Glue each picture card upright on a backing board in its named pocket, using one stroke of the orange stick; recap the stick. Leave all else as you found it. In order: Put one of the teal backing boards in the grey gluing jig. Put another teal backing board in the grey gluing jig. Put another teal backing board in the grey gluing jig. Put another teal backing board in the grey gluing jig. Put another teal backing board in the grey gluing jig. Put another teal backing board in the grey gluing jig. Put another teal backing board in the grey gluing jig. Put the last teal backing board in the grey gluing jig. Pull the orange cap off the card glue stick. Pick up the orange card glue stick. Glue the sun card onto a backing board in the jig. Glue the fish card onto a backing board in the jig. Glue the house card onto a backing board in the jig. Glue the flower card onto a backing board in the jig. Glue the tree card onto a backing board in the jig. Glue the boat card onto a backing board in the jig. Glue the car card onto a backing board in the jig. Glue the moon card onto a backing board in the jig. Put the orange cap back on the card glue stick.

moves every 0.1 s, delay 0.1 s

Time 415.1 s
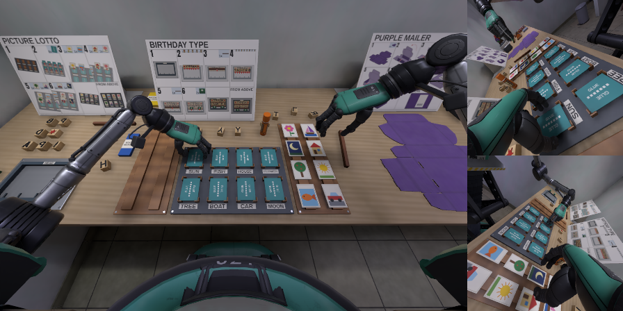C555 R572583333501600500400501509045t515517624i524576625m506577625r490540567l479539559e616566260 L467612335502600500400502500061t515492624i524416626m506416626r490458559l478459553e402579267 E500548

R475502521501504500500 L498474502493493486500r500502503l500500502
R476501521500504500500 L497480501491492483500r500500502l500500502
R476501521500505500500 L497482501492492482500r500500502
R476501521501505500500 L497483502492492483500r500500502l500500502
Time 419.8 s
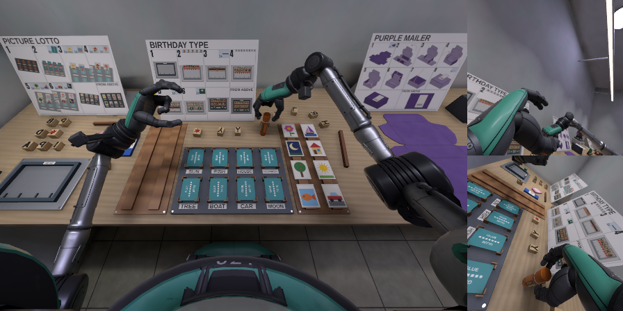C555 R533601368500600499406500534040t515519624i524575625m506574625r490540566l478539560e585572288 L466563337600500500500565424066t515494624i524413626m506413626r490460566l479461559e417599238 E500548

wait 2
Rt500503500i500497500m500497500
Rt500505500i500495500m500495500
Rm500495500
Rt500504500i500495500m500495500
Rt500503500i500495500m500495500
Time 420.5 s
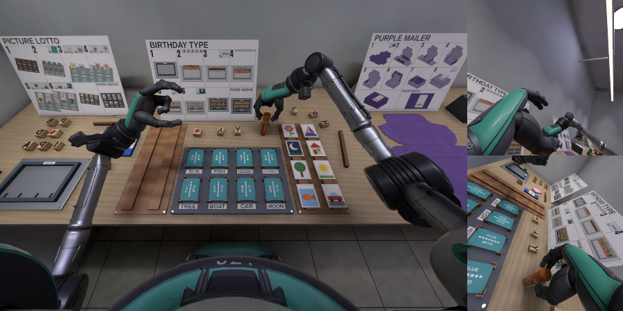C555 R533601368500600499406500534031t515524624i524570625m506569625r490540566l478539560e585572288 L466563337600500500500565424066t515494624i524413626m506413626r490460566l479461559e417599238 E500548

Rt500503500i500495500m500495500
Rt500503500i500495500m500495500
Rt500503500i500495500m500495500
Rt500499500i500499500m500495500
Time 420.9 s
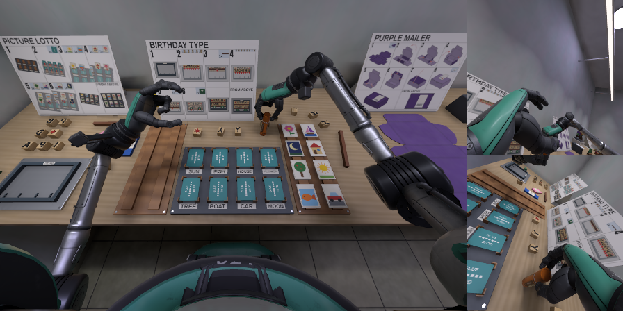C555 R533601368500600499406500534024t515526624i524565626m506564626r490540566l478539560e585572288 L466563337600500500500565424066t515494624i524413626m506413626r490460566l479461559e417599238 E500548

Rt500506499i499497499m500498499r500500499l501500499
Rt501514496i499495498m500496497r500500497l501500497
Rt501518496i499493498m500495497
R500499500t501513497i499494498m500495498r500500497
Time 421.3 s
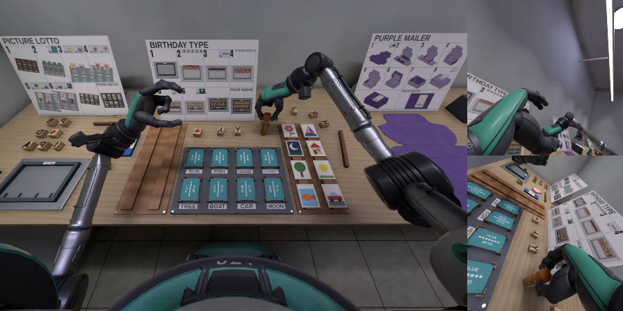C555 R533601368500600499406500534021t515527624i524564625m507563625r490540564l479539558e585572288 L466563337600500500500565424066t515494624i524413626m506413626r490460566l479461559e417599238 E500548

R500493499i499493498m499493498r500500497l501500498
R500485499t501512497i499492498l501501498
R499474498500501502500t501513497r500500497l501500498
R498468496499502505500m500493497r500500497l500500498
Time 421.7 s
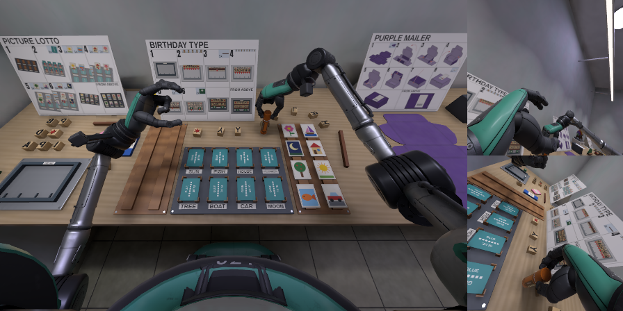C555 R533598368500600499406500534020t515528624i524563625m506562625r490540561l479540555e586571288 L466563337600500500500565424066t515494624i524413626m506413626r490460566l479461559e417599238 E500548

R495471493497503511500t501514496l500500498
R493478489496504516500t501515496r500501497l500500498
R492486487495504518500t501516495l500501498
R492488487495504518500t501517495i498492497m500492497
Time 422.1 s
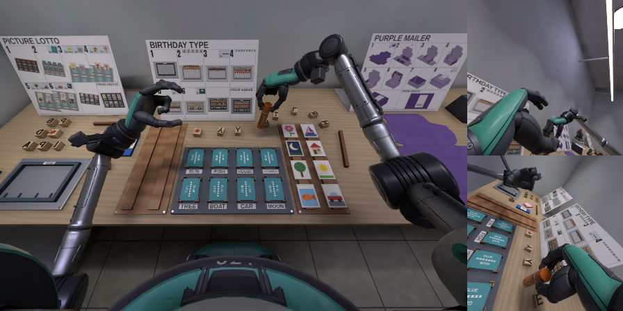C555 R530587365483599496409486539020t515527624i524563625m506562625r490540558l479540553e587571288 L466563337600500500500565424066t515494624i524413626m506413626r490460566l479461559e417599238 E500548

R492489487494505518500t501518495i498491497r499501499l500501499
R492490487494505519500l500501499
R492490487495505519500r500501499
R491490487495505519500r500502499
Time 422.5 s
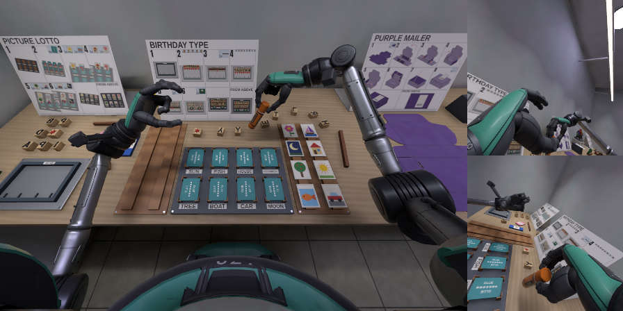C555 R526583360459591491418467546020t515528624i524563625m507562625r490541557l478541551e588577282 L466563337600500500500565424066t515494624i524413626m506413626r490460566l479461559e417599238 E500548

R491490487495505518500
R492491486495504518500
R492491486495504519500
R491491486495505519500
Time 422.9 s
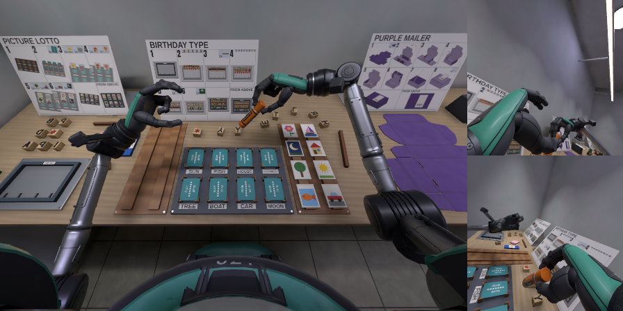C555 R522578354437577489431451554020t515528624i524563625m507562625r490543556l478542551e587584275 L466563337600500500500565424066t515494624i524413626m506413626r490460566l479461559e417599238 E500548

R491490487495505519500
R491490487495505518500
R490491486495504518500
R490492486495504518500
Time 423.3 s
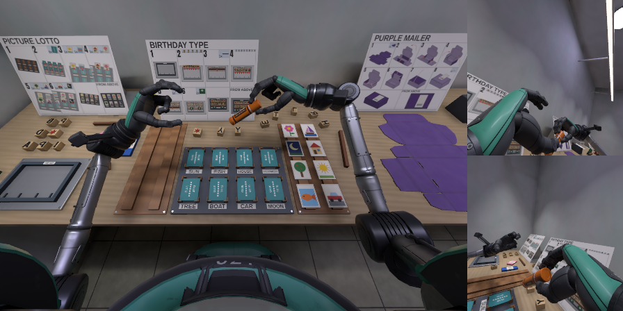C555 R518573349419557490449440562020t515528624i524563625m507562625r490543556l478542551e583592266 L466563337600500500500565424066t515494624i524413626m506413626r490460566l479461559e417599238 E500548

R490491486495505519500
R490491486495505519500
R490491486495505519500e482514474
R490492486495504518500e486511474
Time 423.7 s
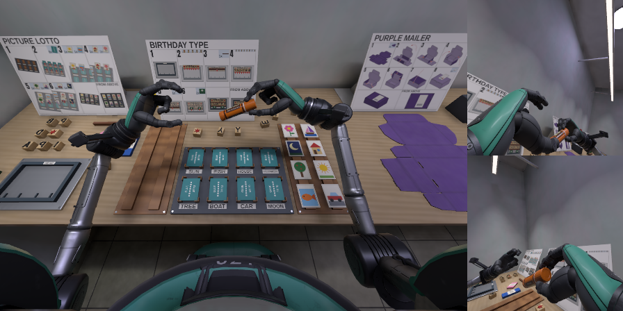C555 R513569344406534492470434569020t515528624i524563625m507562625r490543556l478542551e576599256 L466563337600500500500565424066t515494624i524413626m506413626r490460566l479461559e417599238 E500548

R490492486495504518500e490509473
R490491486496505518500e492507474
R491493488496504516500e495505478
R493494491497503512500e499503484
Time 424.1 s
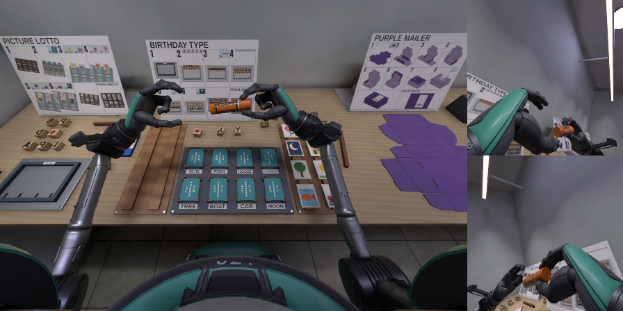C555 R509565338401510498492434574020t515528624i524563625m507562625r490543556l478542551e572602246 L466563337600500500500565424066t515494624i524413626m506413626r490460566l479461559e417599238 E500548

R495496494498502508500e501501490
R497498497499501505500e503500494
hold
R500500499
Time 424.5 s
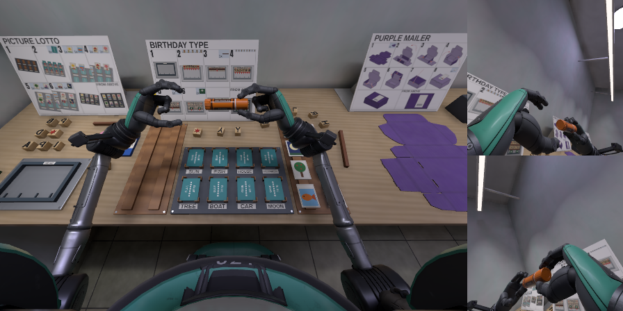C555 R507563336400500500500435576020t515528624i524563625m507562625r490543556l478542551e572603241 L466563337600500500500565424066t515494624i524413626m506413626r490460566l479461559e417599238 E500548

hold
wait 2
L509500499t500494500i500504500m500506500
L519500500t500489500i500510500m500511500
L533499500t500488500i500511500m500512500
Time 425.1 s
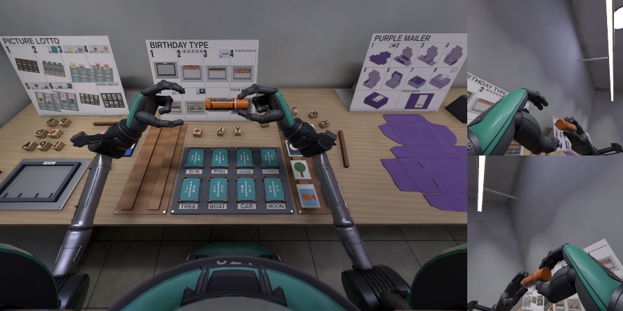C555 R507563336400500500500435576020t515528624i524563625m507562625r490543556l478542551e573603241 L468564336600500499500565424061t515491624i524415626m506416626r490460566l479461559e417599238 E500548

L541499500500500501500t500491500i500510500m500506500
L546499500t500497500m500504500e511504505
L545500500t500498500e511504505
L538500500i500502499m500503499
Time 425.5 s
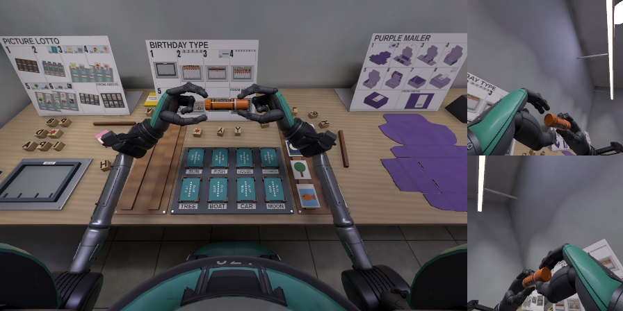C555 R507563336400500500500435576020t515528624i524563625m507562625r490543556l478542551e572603241 L484563337600501499499565424041t515481624i524426626m506425626r490460566l479461559e422600239 E500548

L529500500t500494499i500504499m500504499r500500497l500500498
L519499500t500499500i500500499m500501500r499500500l500500501
L512499499i500499500m500499500r500500501l500500501
L506500499l500500501
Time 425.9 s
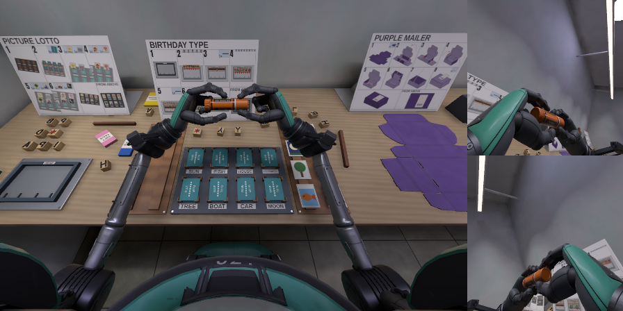C555 R507563336400500500500435576020t515528624i524563625m507562625r490543556l478542551e572603241 L495563337600501499499565424035t515478624i524429625m506428625r490460565l479461559e426602241 E500548

Lm500499500
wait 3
Lt500497500i500502500m500503500
Lt500495500i500504500m500505500
Lt500495500
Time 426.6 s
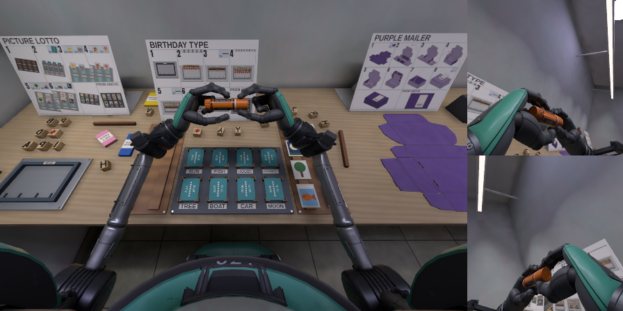C555 R507563336400500500500435576020t515528624i524563625m507562625r490543556l478542551e572603241 L496563336600501499499565424035t515478624i524428625m506428625r490460566l479461560e426602241 E500548

Lt500495500i500504500m500505500
Lt500496500i500504500m500505500
Lt500496500m500505500
Lt500496500i500499500m500505500
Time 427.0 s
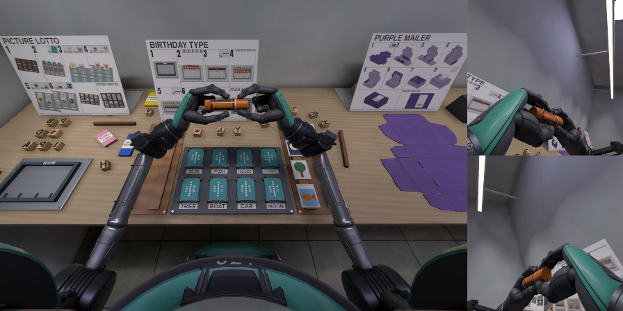C555 R507563336400500500500435576020t515528624i523563625m507562625r490543556l478542551e572603241 L496563336600501500499565424024t515473624i524432625m506434625r490460566l479461560e426602241 E500548

Lt500496500m500499500
Lt500496499i499502500m500502499
Lt501489497i499507499m500507497r500500497l500499498
Lm499509497l501500497
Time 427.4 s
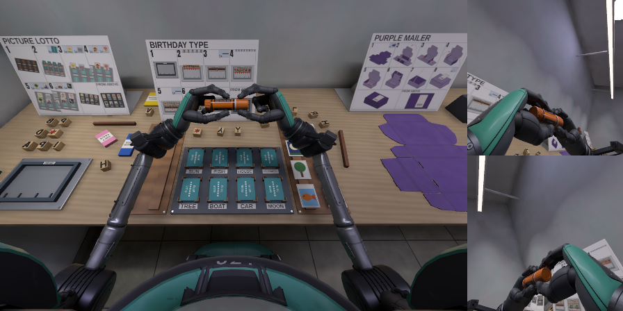C555 R507563336400500500500435576020t515528624i523563625m507562625r490543556l478542551e573603241 L496563336600501499499565424022t515470624i524432625m506434626r490460566l479461560e426602241 E500548

Lt501487496i499508498m499509497l501499497
Ri499492498m499491496 Lt501486496r500500497l501499497
Lt501484495i499509498m500509497
Lr500500497l500500498
Lm500509497r500500497l500500498
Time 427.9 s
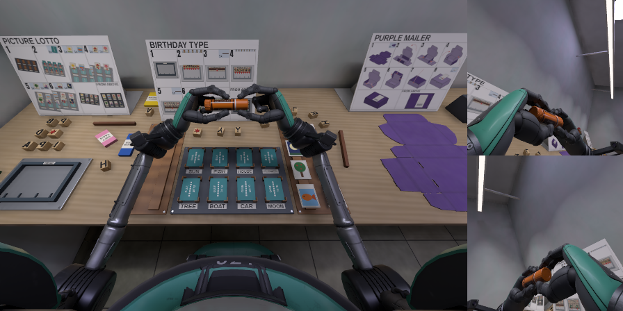C555 R507563336400500499500435576020t515528624i524563625m506562625r490543556l478542551e573603241 L496563336600501500499565424019t515469624i524433625m506436625r490460562l479460555e427602241 E500548

Lt502480493i498511497m500511496l500500498
Lt502478492i498512496m500512495r500499497l500499498
Ll500499498
Lt502478492m500513495
Lt502477491i498512496r499499498l500499498
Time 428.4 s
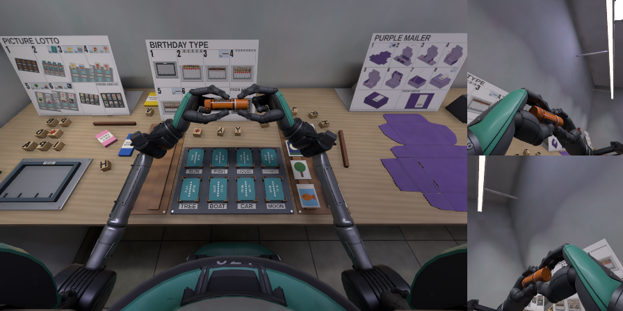C555 R507563336400500499500435576020t515528624i524563625m506562625r490543556l478542551e573603241 L496563336600501500499565424019t515469624i524434625m506436625r491459558l479459552e427602241 E500548

Li498513496
Lt502476491m499513494r499499499
Lt502475491m499514494r500498499
R501499500 L499500500t502475490i498514496
R503499500 L497500500t502474490
R504499500 L495500500
R506500500 L494500500
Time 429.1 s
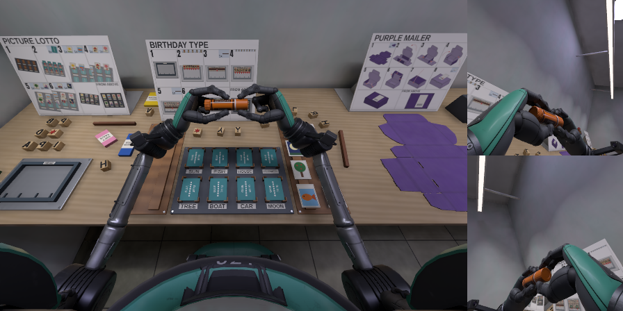C555 R507563336400500499500435576020t515528624i524563625m506562625r490543556l478542551e573603241 L496563336600501499499565424018t515469624i524434625m506436625r490457555l478458550e427602241 E500548

R508499501 L492500500
R507500500 L493500500
R507500500 L493499500
R507500500 L493499500
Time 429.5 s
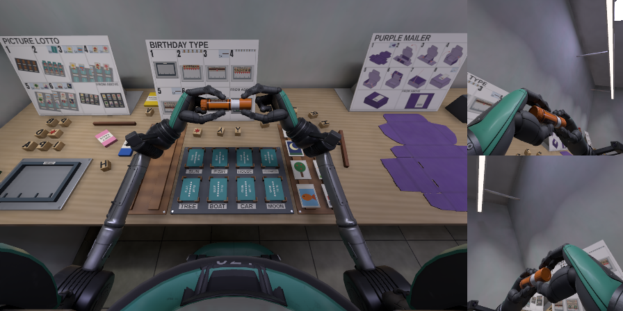C555 R510563336400500500500435576020t515528624i524563626m506562625r490543556l478542551e573603241 L493564336600501500499565424018t515469624i524434625m506436625r490457555l478458550e426602241 E500548

hold
hold
hold
R505499500501499497500 L497499500501501503500
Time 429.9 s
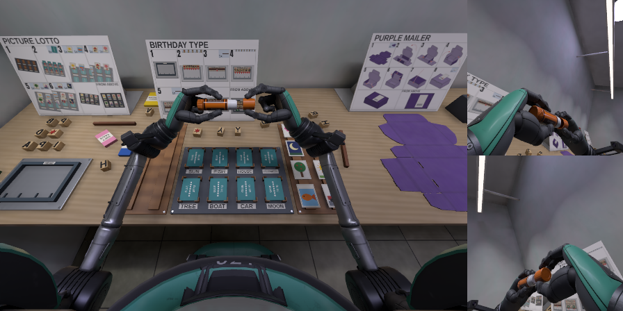C555 R512563336400500500500435576020t515528624i524563626m506562625r490543556l478542551e574603241 L492563337600501499499565424018t515469624i524434625m506436625r490457555l478458550e425601241 E500548

R510499500503497493500 L493499500503503507500
R516498501506495488500 L488498501505506511500
R518500502507493485500 L485498501507507514500
R517505505508492483500t500518494m500492497 L484499502508508516500
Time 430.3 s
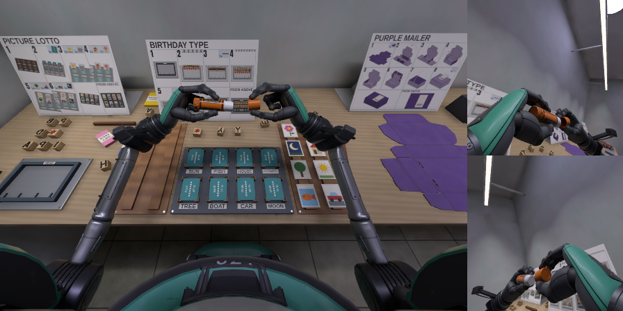C555 R516563336401511495489432572020t515528624i524563626m506562625r490543556l478542551e579601243 L488563337599512494488567427018t515469624i524434625m506436625r490457555l478458550e420600244 E500548

R512511507508492483500 L486501502508508517500
R508515509508492483500 L489506503508508517500
R506517510507492483500 L491509503508507516500e482484519
R505517510507492483500 L492512503508507516500
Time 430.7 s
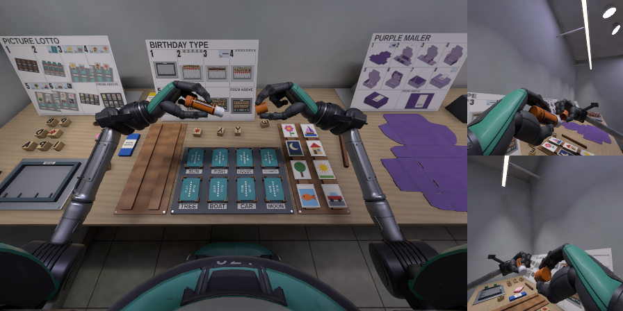C555 R521569339407534487465430562020t514528624i524563626m506562625r490543556l478542551e587596253 L483566337593535487465570437018t515469624i524434625m506436625r490457555l478458550e411594252 E500548

R505518510508492483500 L492512503507508516500
R505518509508492483500 L493512503507508516500
R505518509508493483500 L493512504508508517500
R504518509508493483500 L494512503508508517500
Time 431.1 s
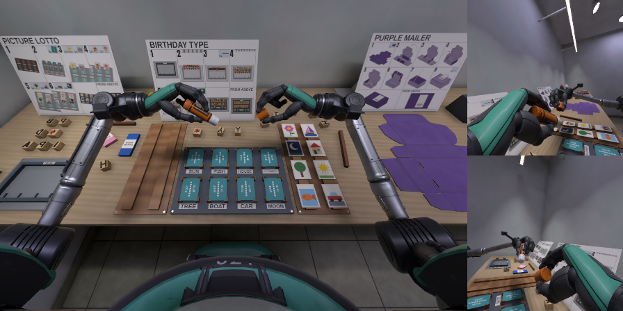C555 R523577342419556482443435550020t514528624i524563626m506562626r490543556l478542551e591590262 L479572338581556482444565449018t515469624i524434625m506436625r490457555l478458550e406588259 E500548

R504518509508492483500 L493512503508507517500
R504518509508492483500 L493512503508507516500
R504518509508492483500 L493512503508508516500
R504519509508493483500 L494512502508508516500
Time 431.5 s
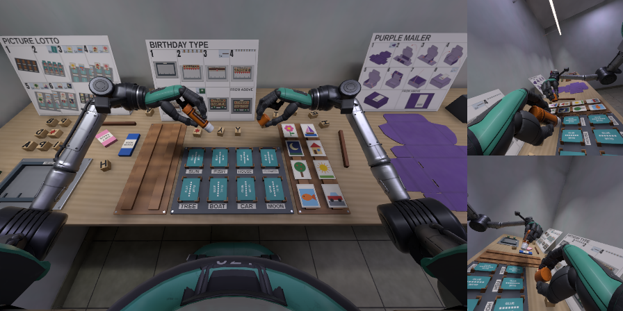C555 R526585346437575481424445536020t514528624i524563626m506562626r490543556l478542551e593584270 L476577340564575482426555463018t515469624i524434625m506436625r490457555l478458550e404582265 E500548

R504519509508493482500 L494513502508508517500
R504519509508492482500t502517495i499491497 L494513502508507517500
R504518508508492483500 L494513503508507516500
R503519508508492483500 L494513502508508516500
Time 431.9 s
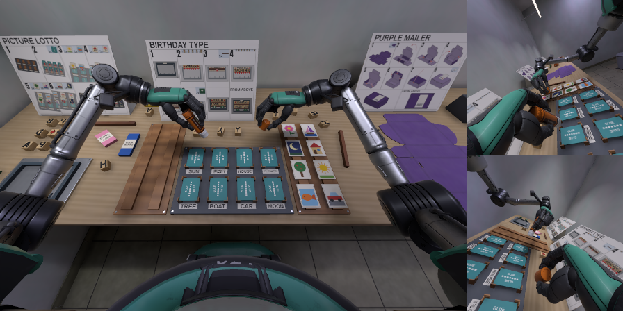C555 R528594350459590484410462522020t514528624i524563625m506562626r490543556l478542551e592579277 L473583341544589485411540476018t515469624i524434625m506436625r490457555l478458550e402577270 E500548

R503519508508493483500 L494513502508508516500
R503519508508492483500 L494513502508508516500
R503520508508492483500 L495513502508507516500
R503524508508492484500 L495515501508507517500
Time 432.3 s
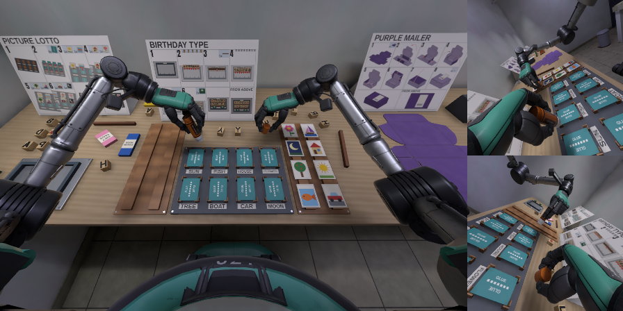C555 R530602353482598491402482509020t515528624i524563625m506562625r490543556l478542551e591575282 L469589342522597492403521490018t515469624i524434625m506436625r490457555l478458550e402574274 E500548

R504529507507493485500 L495517501507507516500
R503531504505496490500 L496521501505506512500
R501529502503498495500 L497525501503504507500
R500524500 L499521500
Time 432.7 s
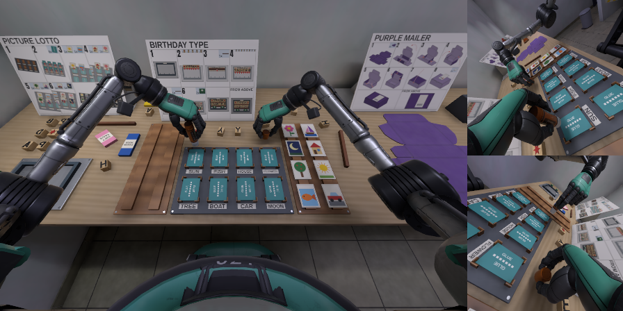C555 R532614356499600498400499500020t515528624i524563625m506562625r490543556l478542551e588574285 L467597343502600499400502500018t515469624i524434625m506436625r490457555l478458550e403572277 E500548

R499517500 L500513499501500501500
R500511500 L500505499
R500507500
hold
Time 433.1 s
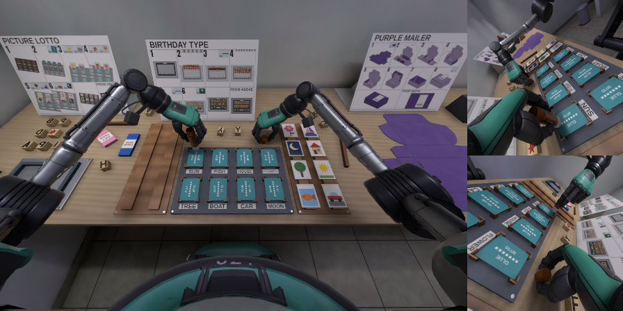C555 R532620356500600499400500499020t515528624i524563625m506562625r490543556l478542551e587576284 L467602343500600500400500500018t515469624i524434625m506436625r490457555l478458550e403573275 E500548

hold
hold
Rt501509498i499496499m500496498 L500498500
Rt500501500i500500501m500499500 L500497500
Rt500499500i500501500m500501500 L500498500
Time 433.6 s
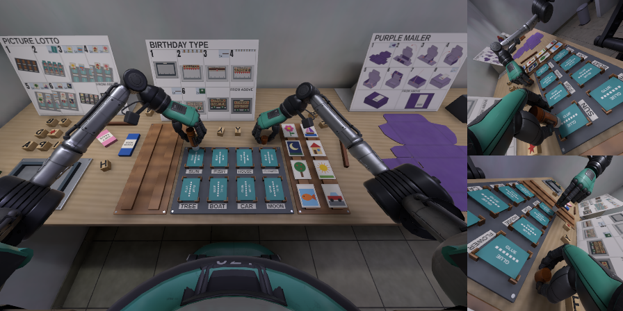C555 R532621356500600499400500499020t515528624i524563625m506563625r490543556l478542551e587576284 L467602343500600500400500500018t515469624i524434625m506436625r490457555l478458550e403573275 E500548

Rt500499500i500502500m500502500 L500501500
R500500500t500498500i500502499m500502500
R500499500t500498500i500503500m500503500 Lt501475490i498515495
R500497500t500491500i500509500m500510500r500499504l500500502
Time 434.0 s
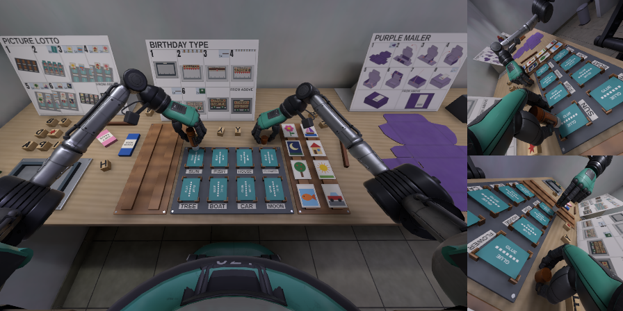C555 R532621356500600499400500499025t514525624i525565625m506565626r490543556l478542551e587576284 L467602343500600500400500500018t515469624i524434625m506436625r490457555l478458550e403573275 E500548

R500494499t500487500i500514500m500515500l500499503
R501487499t501483500i499517500m500518500r500498507l501497504 L500500500
R503480498i499514500m500514500l501498505
R512477492r500501503l500500503e516493495
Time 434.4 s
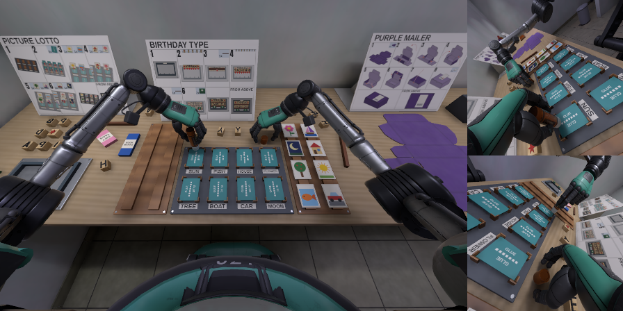C555 R532617356500600499400500499056t515511624i524581626m506582626r490541561l479539555e587576284 L467602343500600500400500500018t514469624i524435625m506436625r490457555l478458550e403573275 E500548

R524481483r500500502l500500503
R536489474r500500502
R542496469r500499503l500500502
R546500467r500499501
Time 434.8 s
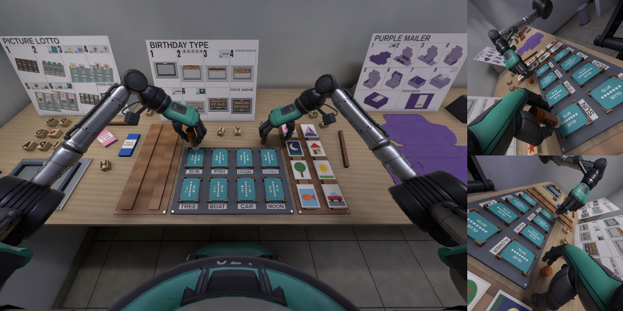C555 R543611349500600500400500499066t515506624i524587626m506587626r490541565l478539558e596574279 L467602343500600500400500500018t514469624i524435625m506436625r490457555l478458550e403573275 E500548

R546500467r500499501
R546500467l501500501
R546500467 Lt503475490
R546501467499500501500
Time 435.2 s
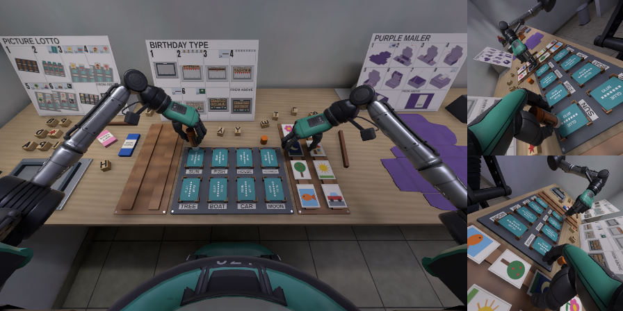C555 R561611336500600500400500499066t515506624i524587626m506587626r490540566l479539560e610572264 L467602343501600500400501500018t514469624i524435625m506436625r490457555l478458550e403573275 E500548

R545501468
R539501473
R530502480
R518504487
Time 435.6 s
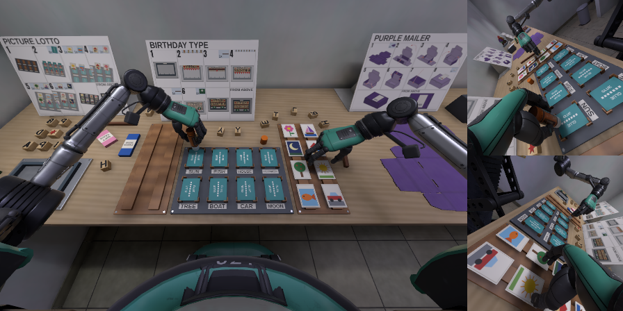C555 R577611324499600500400499500066t515506624i524587626m506587626r490540566l479539560e621564249 L467602343500600500400500500018t515469624i524434625m506436625r490457555l478458550e403573276 E500548

R509504493
R503503498
R501501500
hold
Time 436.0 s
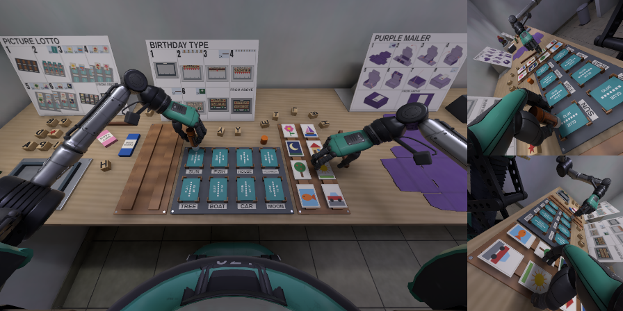C555 R581613321499600499400499500066t515506624i524587626m506587626r490540566l479539560e623561245 L467602343500600500400500500018t515469624i524434625m506436625r490457555l478458550e403573275 E500548

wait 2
R499505499 L500504500
R499509499 L500509500
R499511499 L501510499500500501500
R500509500 L501506499
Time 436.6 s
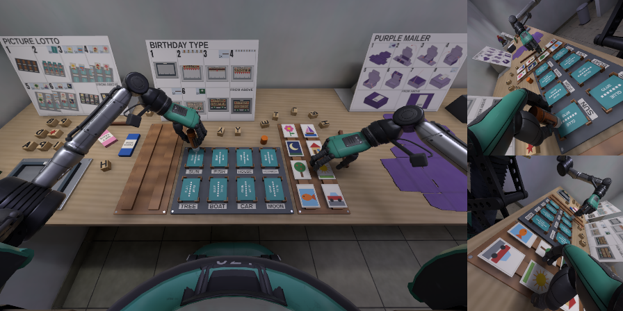C555 R581615321499600499400499500066t515506624i524587626m506587626r490540566l479539560e623562245 L467605343500600500400500500018t515469624i524434625m506436625r490457555l478458550e403574275 E500548

R500507500 L500503500t504475491i497515495
R500505500
hold
hold
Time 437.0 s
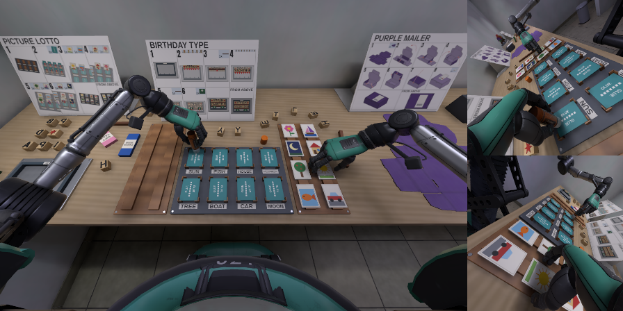C555 R581618321499600499400499500066t515506624i524587626m506587626r490540566l479539560e622563245 L467606343500600501400500500018t516469624i524434625m506437625r490457555l478458550e403574275 E500548

hold
R500500500
R500501500
R500502500
R500503500
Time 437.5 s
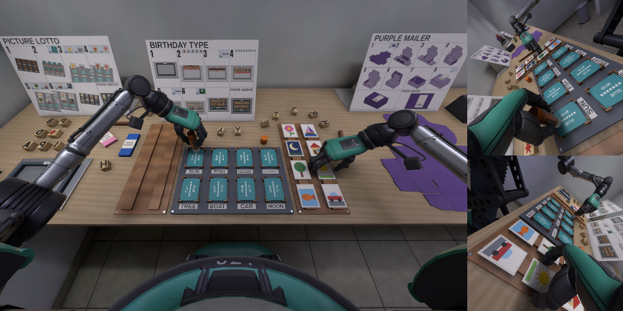C555 R581618321499600499400499500066t515506624i524587626m506587626r490540566l479539560e622563245 L467606343500600501400500500018t516469624i524434625m506437625r490457555l478458550e403574275 E500548

R500503500
R500503499
R500502500
R500503500
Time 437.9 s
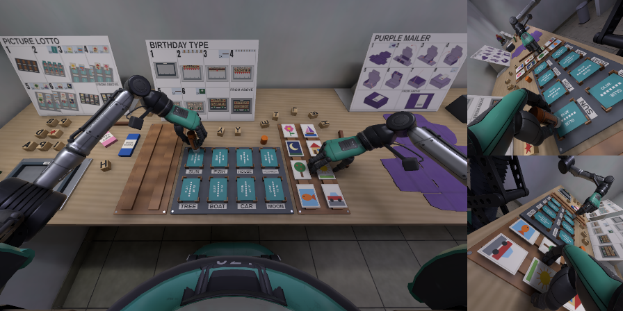C555 R581619321499600499400499500066t515506624i524587626m506587626r490540566l479539560e622564245 L467606343500600501400500500018t516469624i524434625m506437625r490457555l478458550e403574275 E500548

R500503500 Lt502474490
R500500500
hold
hold
hold
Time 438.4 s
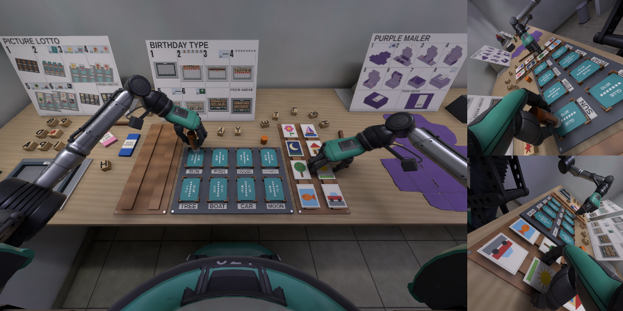C555 R580620321498600499400498500066t515506624i524587626m506587625r490540566l479539560e622564245 L467606343500600501400500500018t516469624i524434625m506437625r490457555l478458550e403574275 E500548

hold
hold
R501499499
R501498499501501500500
R501498499 Lt501474490
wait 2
